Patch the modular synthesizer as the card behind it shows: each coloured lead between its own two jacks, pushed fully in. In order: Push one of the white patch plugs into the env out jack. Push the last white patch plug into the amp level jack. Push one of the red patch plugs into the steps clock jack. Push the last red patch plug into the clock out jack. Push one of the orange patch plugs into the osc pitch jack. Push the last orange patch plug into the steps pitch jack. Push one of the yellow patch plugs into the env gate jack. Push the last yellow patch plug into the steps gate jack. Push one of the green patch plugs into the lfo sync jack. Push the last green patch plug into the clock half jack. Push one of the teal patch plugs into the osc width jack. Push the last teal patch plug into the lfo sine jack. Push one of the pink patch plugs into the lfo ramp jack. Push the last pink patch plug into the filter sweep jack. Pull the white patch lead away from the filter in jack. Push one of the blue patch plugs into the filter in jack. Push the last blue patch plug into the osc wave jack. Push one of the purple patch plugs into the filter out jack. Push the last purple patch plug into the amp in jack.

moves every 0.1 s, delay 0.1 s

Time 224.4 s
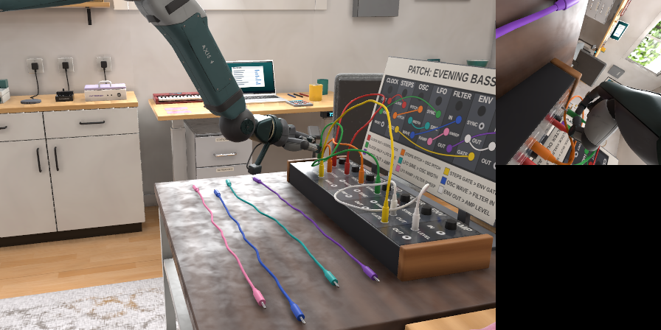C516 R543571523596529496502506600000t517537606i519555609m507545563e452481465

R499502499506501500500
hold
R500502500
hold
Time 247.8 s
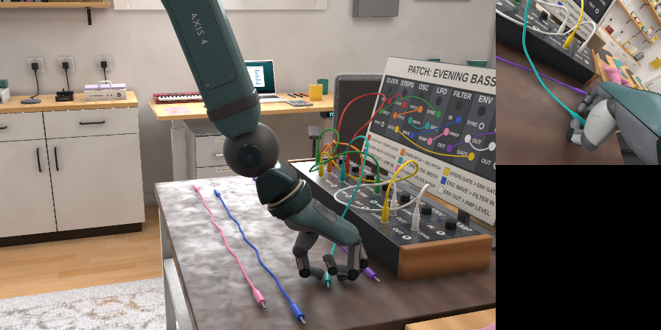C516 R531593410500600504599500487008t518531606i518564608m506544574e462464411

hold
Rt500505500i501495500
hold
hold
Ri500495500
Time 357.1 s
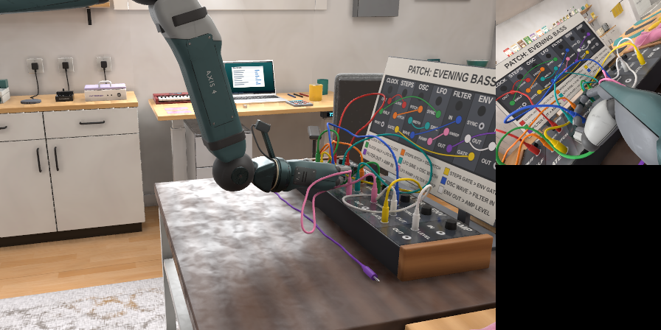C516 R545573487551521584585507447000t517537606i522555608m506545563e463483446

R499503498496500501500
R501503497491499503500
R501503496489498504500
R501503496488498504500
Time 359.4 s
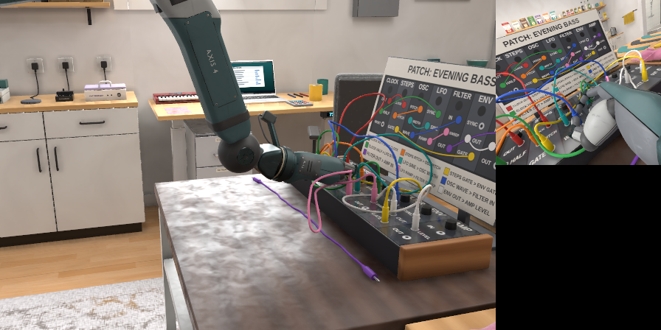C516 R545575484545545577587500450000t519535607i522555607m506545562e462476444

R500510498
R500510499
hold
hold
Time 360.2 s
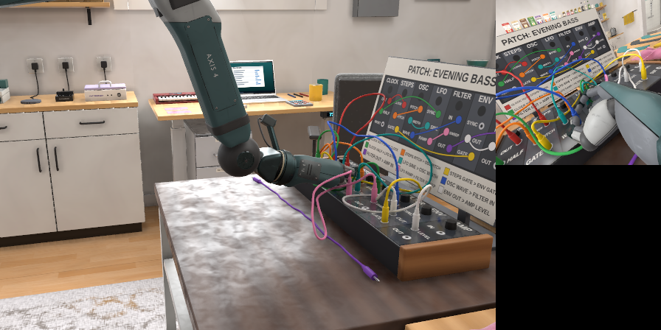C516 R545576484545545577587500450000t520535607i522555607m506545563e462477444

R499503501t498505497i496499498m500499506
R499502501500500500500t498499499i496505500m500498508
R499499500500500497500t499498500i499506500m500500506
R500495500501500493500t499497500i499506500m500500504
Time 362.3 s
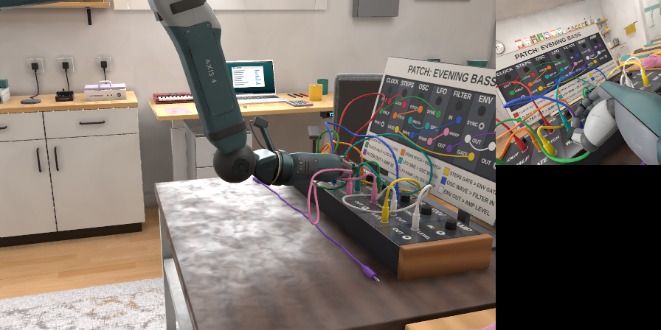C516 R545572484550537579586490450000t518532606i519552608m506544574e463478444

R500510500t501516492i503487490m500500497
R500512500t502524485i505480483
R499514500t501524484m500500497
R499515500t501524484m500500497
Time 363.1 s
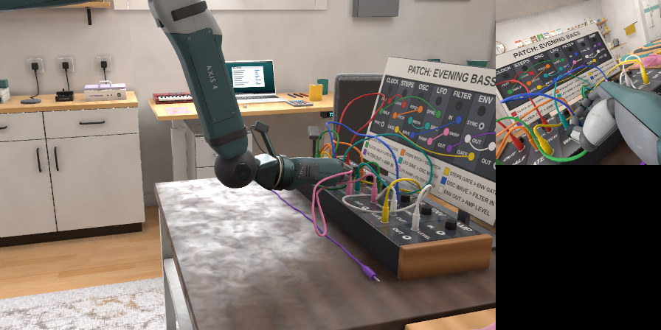C516 R546574483550536579586489450000t521535607i520551606m507544568e463481444

hold
hold
R498506501m500500498
R498501501t499520487i503485490m500500499
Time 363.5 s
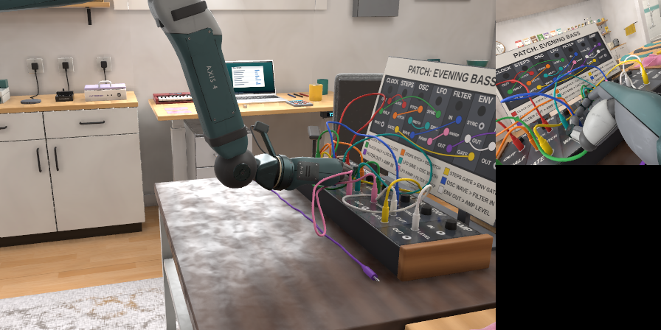C516 R546574483550537579586489450000t521535607i520551606m507544566e463481444

R499500501t498509494i501498497m500499505
Rt497499499i499509501m500499508
R499500501t497497499i498511501m500500506
R500499500t497496500i498511502m500501505
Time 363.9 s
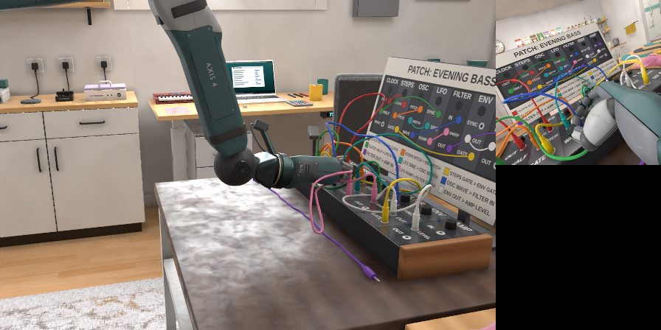C516 R545573484549537579586490451000t519536606i520555607m507543571e463480444

R500498500i499505501
R500497500t500499500i500501500
Ri500499500
hold
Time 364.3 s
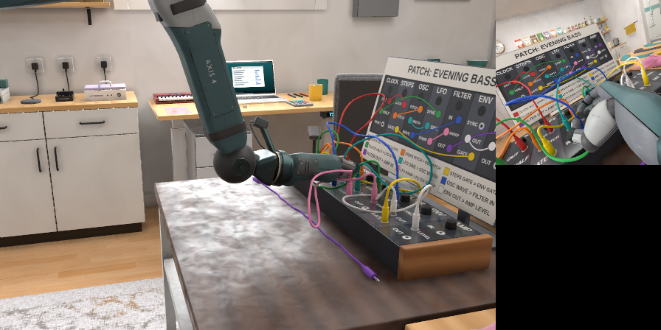C516 R545572484549537579586490451006t517532607i518563608m507544574e463479444

Ri500499500
hold
hold
R499494499
R498486496499500500500t499494500i499506500
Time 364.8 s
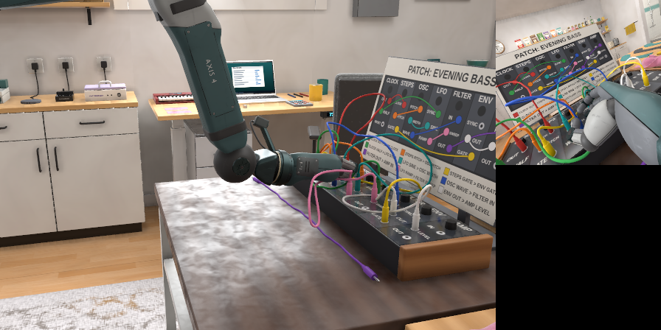C516 R545572484549537579586490450006t518532606i518562608m507544574e463478444

R494477491496500500500t498484502i497518501
R490474486493500501500t498481510i497525514
R486475480489500502500t499480516i498522517
R484479475485499502500t500484515
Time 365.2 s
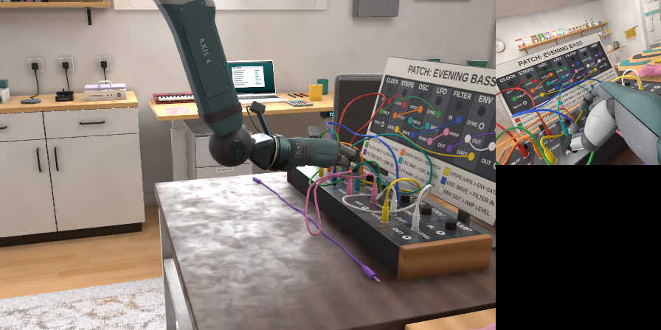C516 R543564480550542576586488451027t516519610i515578613m507544574e460468442

R486484474482498503500t500490508
R490489475481498504500
R493494477482497504500
R496496478482497504500t501499500
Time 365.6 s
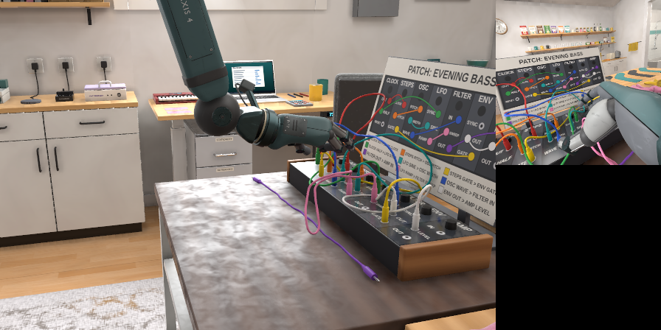C516 R537557469546560565588480456048t516504624i515590625m507544574e454454436

R498498478482496505500t499499500
R499499479482495505500t499500500
R500499480482495505500
R501500479483494506500
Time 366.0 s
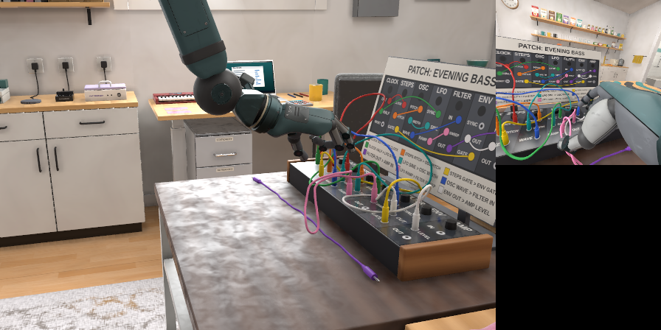C516 R536556459539578549591475467049t516503624i515590625m507544574e450447431

R502501479483494506500
R502501479483493506500
R502502480484492506500
R503503480484492507500
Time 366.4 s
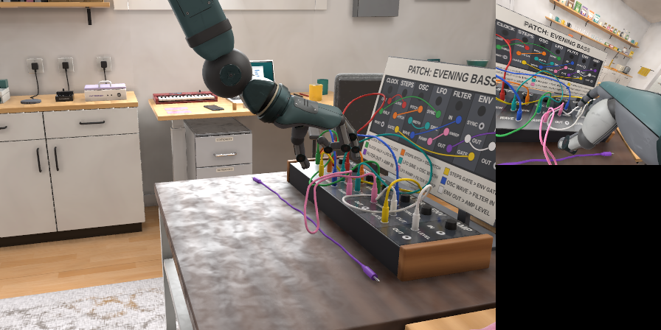C516 R536556450528591531595476482049t515504624i515590625m507544574e448443427

R503503479485492507500
R503503479485491507500
R502505478485490507500
R503506476486490508500
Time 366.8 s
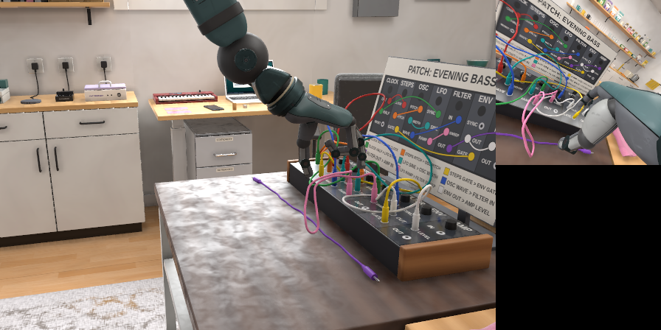C516 R536557441517598513599483499049t515504624i515590625m507544574e447442424

R504508475486490508500
R503510472487490508500
R503516468489492508500
R503522465491495507500
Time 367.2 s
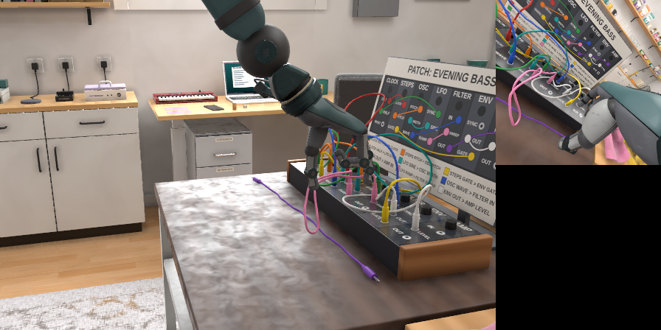C516 R537560430505600494599496516049t515504624i515590625m507544574e449444421

R503523470495498504500
R502521476498501501500
R501516484499502500500
R501510489
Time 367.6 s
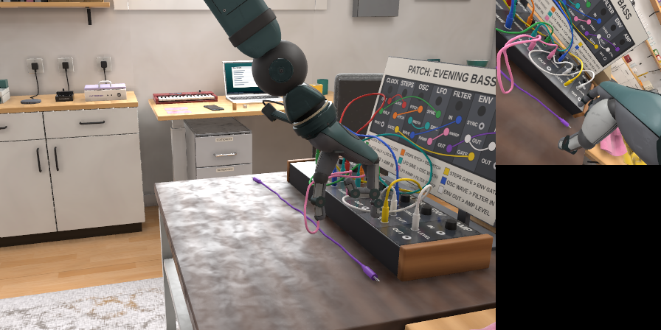C516 R538569418499599486598504519049t515504624i515590625m507544574e454450416

R500506494500501500500
R500504497
hold
R500501499
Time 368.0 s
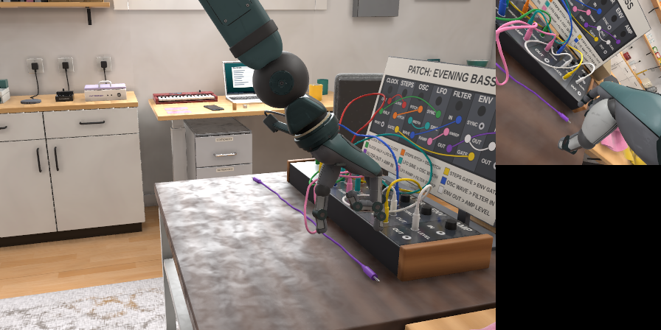C516 R539572415499599485598504518049t515504624i515590625m507544574e455452415

hold
hold
R500506499499499499500
R500511497
R500519497
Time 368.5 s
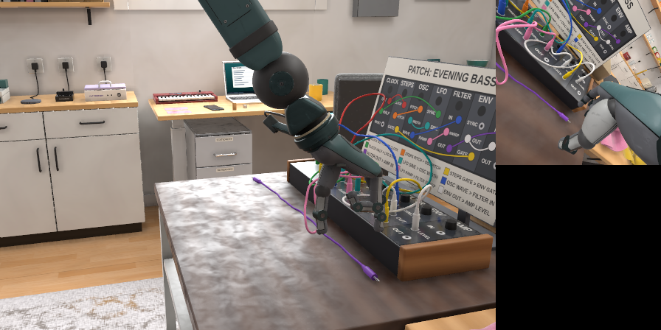C516 R539572415499599485598504518049t515504624i515590625m507544574e456452415

R500524499
R500527500
R500525500
R500522500
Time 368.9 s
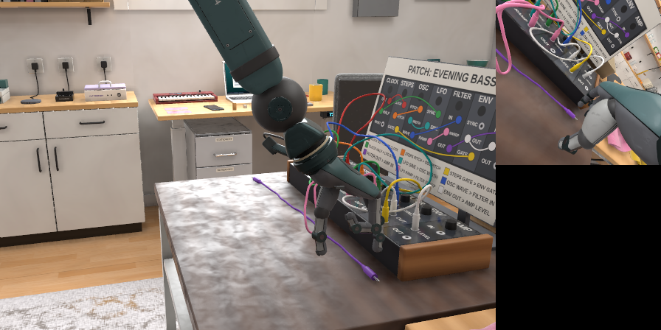C516 R539581414499599484598503518049t515504624i515590625m507544574e459458414

R499518500
R495511499
R490504498
R488501497
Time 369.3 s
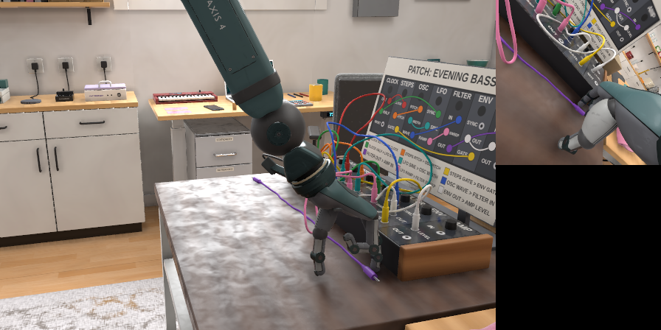C516 R538588414499599484598503518049t515504624i515590625m507544574e462463414

R487501496500501500500
R487501496
R488500497
R493497498
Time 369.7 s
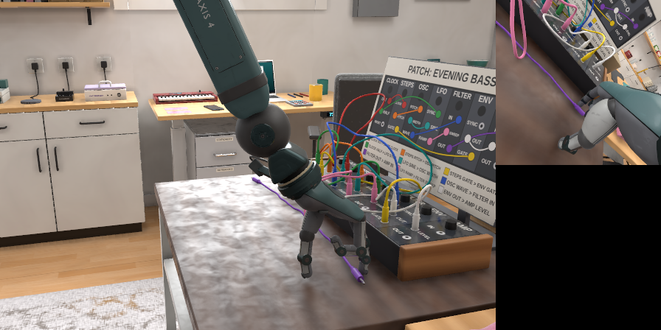C516 R532588412500599484598503517049t515504624i515591625m507544574e460460413

R499495499t500501499i500497496
R501495500t501508493i501488483
R501495500t501512484i501489483
R500495500t500510484i501491487
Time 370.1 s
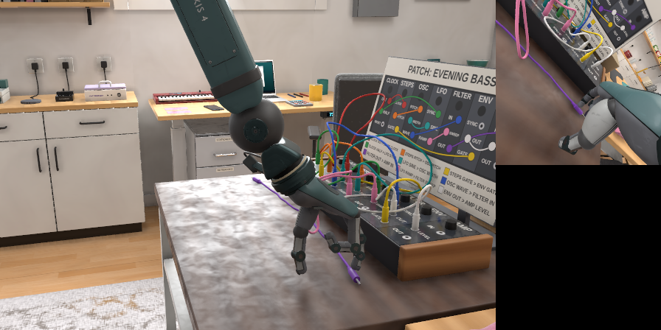C516 R531586412500599484598503517043t516506623i515584621m507544574e459458413

R500495499t500508488i501491495
R502496499499499500500t501510495i501490499
R504497499t501510498i501488500
R506498499499498499500t501510499i500495500
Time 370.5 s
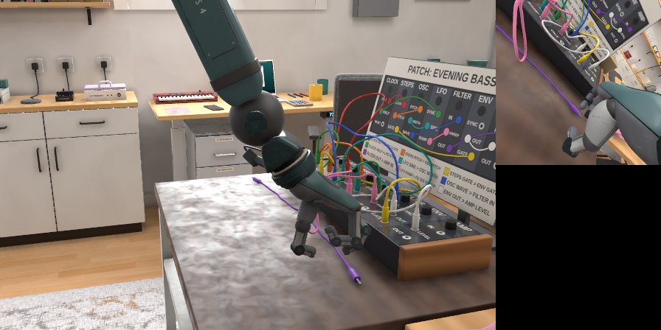C516 R531584412500599484598503518023t516519607i517571607m507544574e458456413

R506499498498498499500t501507500i501496500
R506500498498498499500i500498500
R506501498499498499500t500496499i501494498m500500499
R507501498499498499500t500497500i500499500m499500500
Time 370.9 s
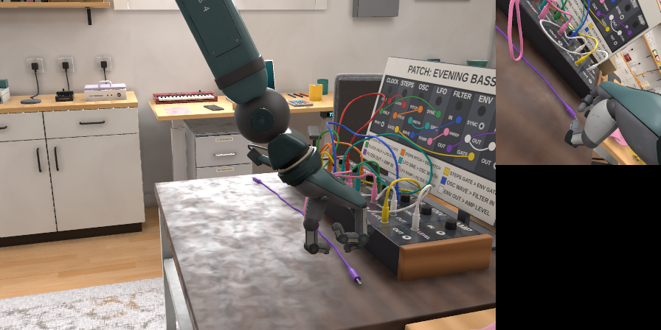C516 R534583411501598482598502520009t518530606i518564608m507544574e458457413

R507501498499498499500t500500499i501497499
R507501498499498499500t500509497i501493497m500500498
R507501498498498498500t500501500i500499500m501500500
R507500499t500501501i499503501m500500501
